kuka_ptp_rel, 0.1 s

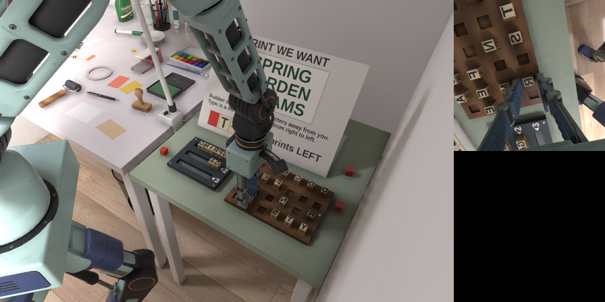R joints 1 43 16 114 -26 26 -100, 459 93 41, 0 -1 -100, -71 -70 0, 28. Torso joints 355. Base. Camera 316 -364 673, 14 69 -71, 98 -21 -1

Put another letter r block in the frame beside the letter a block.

PTP_REL {A1 0.00, A2 0.05, A3 0.02, A4 -0.04, A5 0.00, A6 0.04, A7 -0.02}
GRIP(0.2)
